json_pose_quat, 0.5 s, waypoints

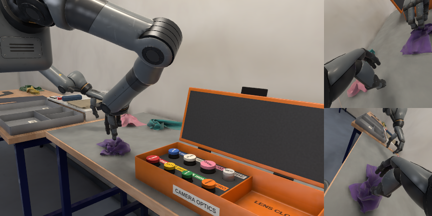R 381 -11 73, 3 10 -99, 31 94 10, 43, tips 17 17 124, 26 76 125, 6 77 125, -13 40 67. L 488 237 93, 13 -13 -98, -67 72 -18, 49, tips 17 -14 124, 27 -80 124, 6 -79 125, -13 -40 67. Camera -159 -885 397, 67 71 -21, 73 -68 0
{"right": {"position": [0.381, -0.011, 0.073], "rotation": [0.008, 0.160, 0.986, 0.050], "gripper": 0.043, "thumb": [0.017, 0.017, 0.124], "index": [0.026, 0.076, 0.125], "middle": [0.006, 0.077, 0.125], "ring": [-0.013, 0.040, 0.067]}, "left": {"position": [0.488, 0.237, 0.093], "rotation": [0.036, -0.364, 0.927, -0.083], "gripper": 0.049, "thumb": [0.017, -0.014, 0.124], "index": [0.027, -0.080, 0.124], "middle": [0.006, -0.079, 0.125], "ring": [-0.013, -0.040, 0.067]}}

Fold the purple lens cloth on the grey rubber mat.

{"right": {"position": [0.378, 0.011, 0.071], "rotation": [0.045, 0.120, 0.991, 0.041], "gripper": 0.042, "middle": [0.006, 0.076, 0.125]}, "left": {"position": [0.489, 0.195, 0.084], "rotation": [0.020, -0.252, 0.965, -0.066], "gripper": 0.039, "thumb": [0.017, -0.018, 0.124], "index": [0.026, -0.076, 0.124], "middle": [0.006, -0.076, 0.124], "ring": [-0.013, -0.040, 0.066]}}
